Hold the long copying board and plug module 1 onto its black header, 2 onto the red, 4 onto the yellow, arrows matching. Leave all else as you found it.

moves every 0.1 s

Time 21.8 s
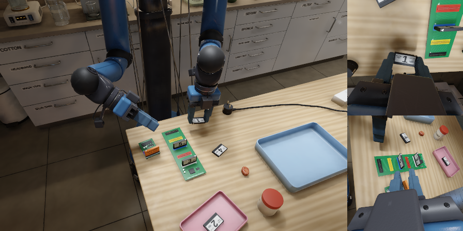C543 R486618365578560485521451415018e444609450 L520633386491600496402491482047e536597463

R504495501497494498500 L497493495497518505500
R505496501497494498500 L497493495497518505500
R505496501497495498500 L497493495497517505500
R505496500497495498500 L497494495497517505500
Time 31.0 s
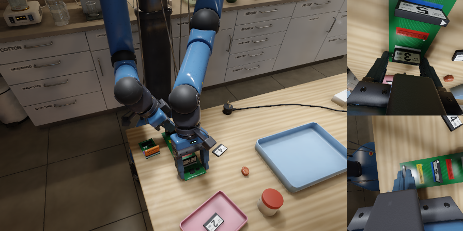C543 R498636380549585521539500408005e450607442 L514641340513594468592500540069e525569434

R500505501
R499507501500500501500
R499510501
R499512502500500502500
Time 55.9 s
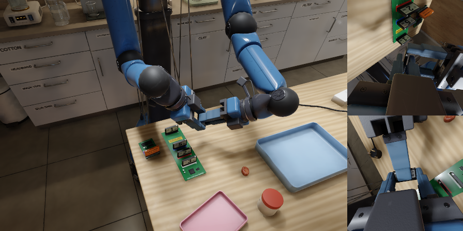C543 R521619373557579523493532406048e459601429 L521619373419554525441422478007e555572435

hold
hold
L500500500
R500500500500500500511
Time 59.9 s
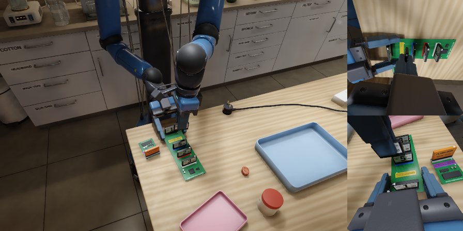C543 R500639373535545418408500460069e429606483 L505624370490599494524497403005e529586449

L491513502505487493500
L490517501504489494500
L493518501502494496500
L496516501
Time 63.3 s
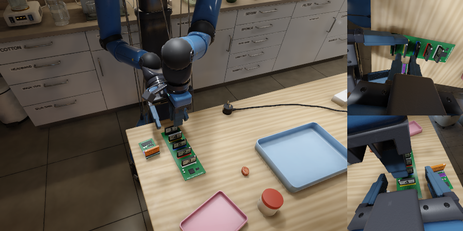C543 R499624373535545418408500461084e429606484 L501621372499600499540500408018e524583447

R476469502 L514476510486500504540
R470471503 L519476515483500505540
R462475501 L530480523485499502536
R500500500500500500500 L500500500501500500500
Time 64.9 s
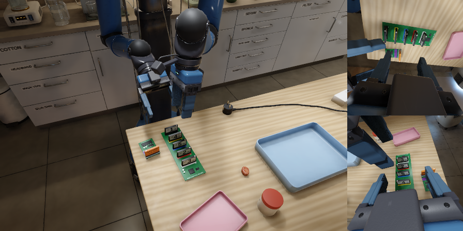C543 R493613376539546420410501457084e429605489 L504605368490597479540485410059e528585448

R489498495 L524489492
R478495490 L527491499
R474493489 L528493505497500500500
R477494490 L527496509495500501500
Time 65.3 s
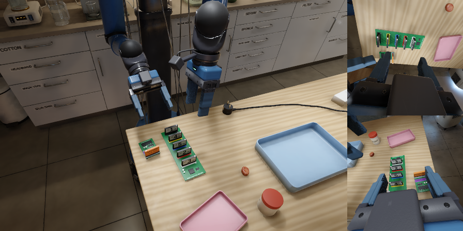C543 R485612372539546420410501456084e434605491 L517600366490597477540483410061e533585447

R487497494 L521499510496500501500
R496499498 L515500508497500500500
L507500504498500500500
hold
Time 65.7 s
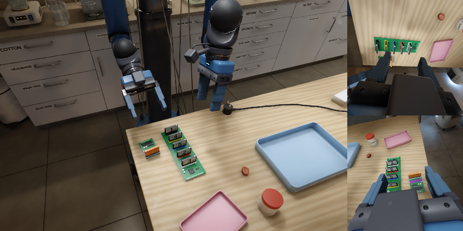C543 R482611371539546420410501456084e437605492 L524600369489595472540479411061e537589451

hold
hold
hold
hold
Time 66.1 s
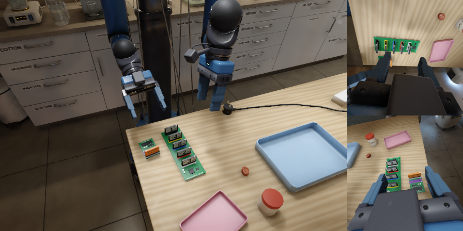C543 R482611371539546420410501457084e436605491 L523600369489595472540479411061e537589451

hold
hold
hold
hold
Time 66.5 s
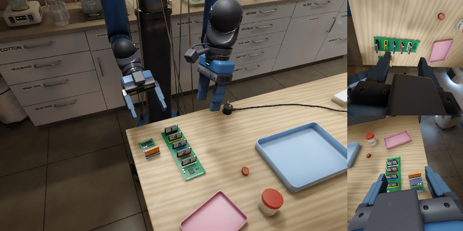C543 R482611371539546420410501457084e436605491 L523600369489595472540479411061e537589451

hold
hold
hold
hold
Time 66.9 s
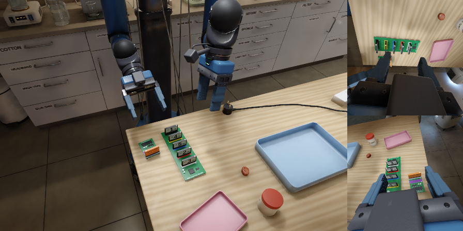C543 R482611371539546420410501457084e436605491 L523600369489595472540479411061e537589451

done
